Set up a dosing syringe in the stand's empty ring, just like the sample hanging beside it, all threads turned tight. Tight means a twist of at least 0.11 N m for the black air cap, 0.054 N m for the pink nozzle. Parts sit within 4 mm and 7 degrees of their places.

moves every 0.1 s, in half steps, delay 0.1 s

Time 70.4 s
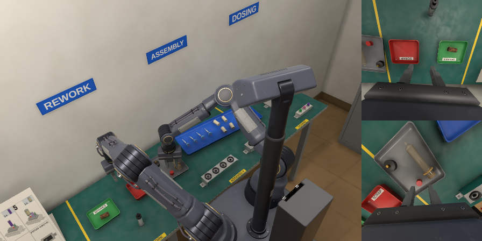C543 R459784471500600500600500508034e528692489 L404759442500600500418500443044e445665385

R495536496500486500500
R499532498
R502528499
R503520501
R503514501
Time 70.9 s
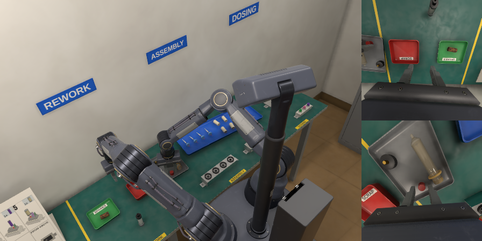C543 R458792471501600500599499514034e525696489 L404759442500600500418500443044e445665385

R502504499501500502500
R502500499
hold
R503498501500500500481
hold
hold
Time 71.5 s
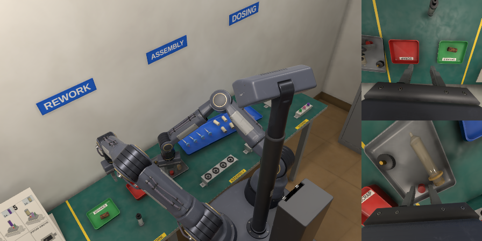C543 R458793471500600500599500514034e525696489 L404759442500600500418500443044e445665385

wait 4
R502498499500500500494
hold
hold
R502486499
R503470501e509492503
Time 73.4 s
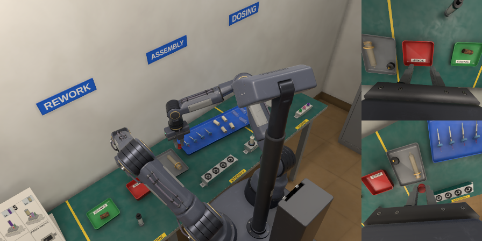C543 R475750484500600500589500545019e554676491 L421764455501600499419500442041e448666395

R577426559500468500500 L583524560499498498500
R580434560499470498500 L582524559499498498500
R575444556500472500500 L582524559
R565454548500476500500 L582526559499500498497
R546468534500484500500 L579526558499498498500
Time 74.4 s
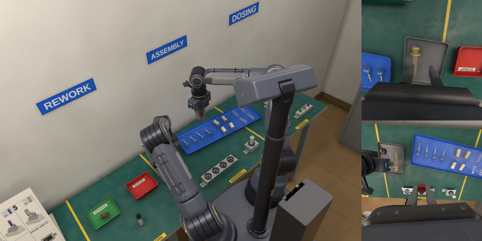C543 R500729503500600500569500572019e577669488 L460779484503600495420500440038e461677423

L513530508
L504520502
L499510498
hold
L501498497
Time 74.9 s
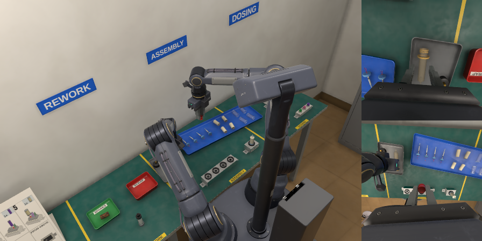C543 R500729503500600500569500572019e577669488 L462785486504600495420500440038e461679426

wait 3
L498498497
R498498497
hold
R499500496
hold
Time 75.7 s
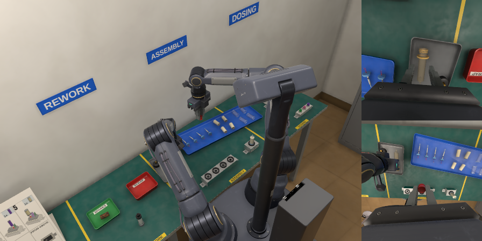C543 R499729503500600500569500572019e577669488 L462785486504600495420500440038e461679425

hold
L501506497
L501514497
L501526497
L499532498499502498500
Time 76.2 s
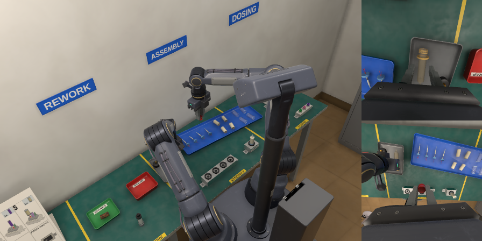C543 R500729503500600500569500572019e577669488 L462788486504600495420500440038e461681426

L499536498
L500532500
L502522499
L501512497
hold
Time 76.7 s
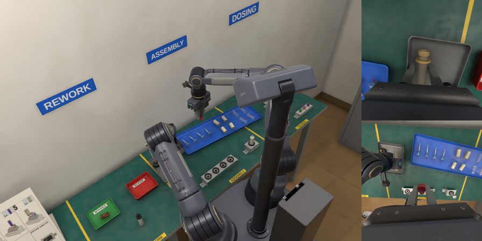C543 R500729503500600500569500572019e577669488 L462794486504600495419500441038e460685429

hold
hold
L501500497500500500481
hold
hold
L500498500
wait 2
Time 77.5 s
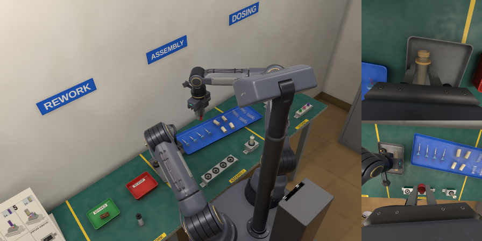C543 R500729503500600500569500572019e577669488 L462795486504600495419500441024e460685429

L501498497
hold
L501498497501500502492
hold
hold
hold
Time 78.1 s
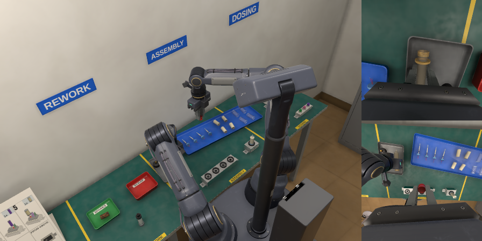C543 R500729503500600500569500572019e577669488 L462795486504600495419500441024e461685429

L500490500501496497500
L502478499506492494500
L503466501513480487500
L505458504519468478500
L509454506523454466500
L512452507528446455500e429488429
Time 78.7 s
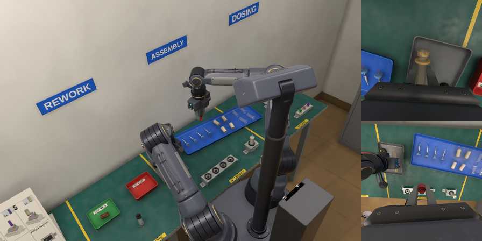C543 R500729503500600500569500572019e577669488 L463788487515599506431515429024e454680421

L515450509528440448500e419498421
L517452511525438443500e420512423
L521452510520440436500e421528428
L524452508516444430500
L526452507512450427500
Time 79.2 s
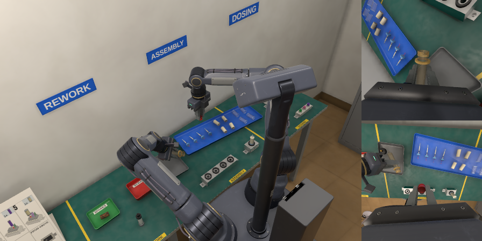C543 R500729503500600500569500572019e577669488 L467776490547578542492551414024e435683402

L530456506509454422500
R496500493 L535460506505460420500
R488504489 L537462505503466417500
R477508479 L541464504500472416500
R467512472 L543466503497478416500
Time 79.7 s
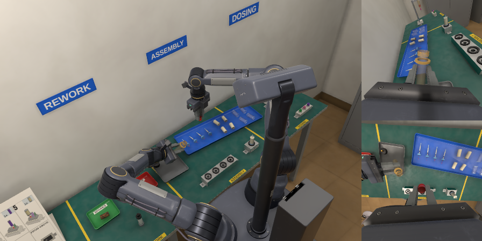C543 R498730501500600500569500572019e575670489 L475766491566535566555537425024e417707388

R457516464 L542470501498486427500
R452520460 L539474501499492443500
R455524460e454520514 L533478500499496462500
R461526466 L528484498500498478500
R473526474
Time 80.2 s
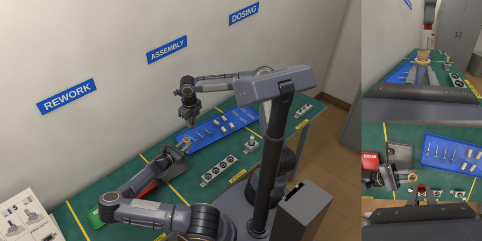C543 R486735492500600500569500572019e564673491 L484759492569501572572501431024e413729384

R485524484
R494520492
R498514497
R500508500
R502502499
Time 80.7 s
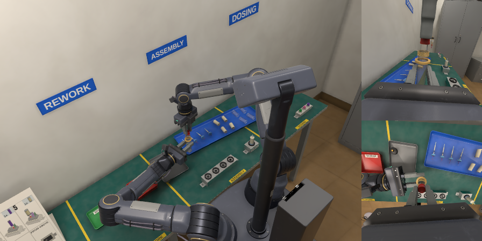C543 R483741490500600500569500572019e561675492 L485759492569500573573500431024e413730384

hold
hold
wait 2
R503498501 L504500499
hold
hold
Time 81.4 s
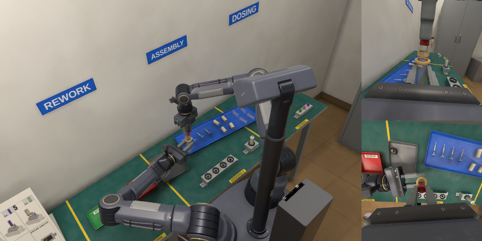C543 R483741490500600500569500572019e561675492 L485759492569500572572500431024e413730385

hold
hold
Le504478514
Le507452522
L503498501500500500500e513436534
Le517432537
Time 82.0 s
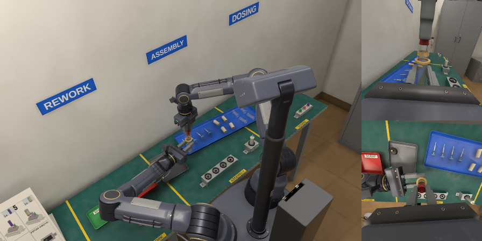C543 R483741490500600500569500572019e561675492 L486759492569500572572500431024e414722388

L502498499e522434541
Le528432542
Le533432546
Le537436545
hold
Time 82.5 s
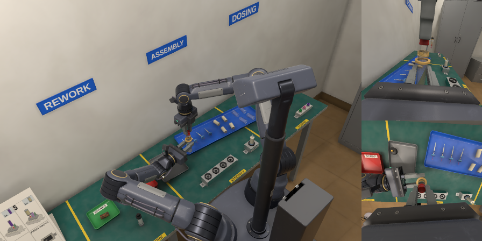C543 R483741490500600500569500572019e561675492 L485759492569500572572500431024e421705398

Le512484514
R502498499
hold
hold
R502502499
R501504497
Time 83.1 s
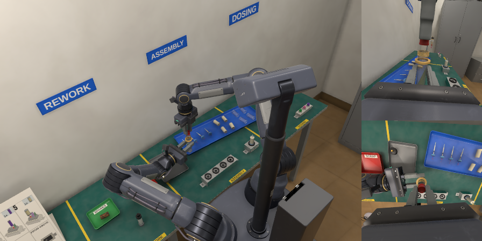C543 R483741490500600500569500572019e562675492 L485759492569500572572500431024e422703400

R501508497499500498500
R502510496
R502512499
R502514499
R502516499
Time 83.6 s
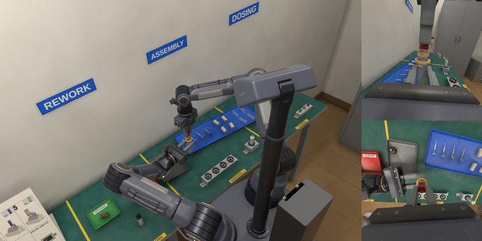C543 R483744490501600500569500572019e561676493 L485759492569500572572500431024e422703400

R502516499
R502514499
R502510499
hold
hold
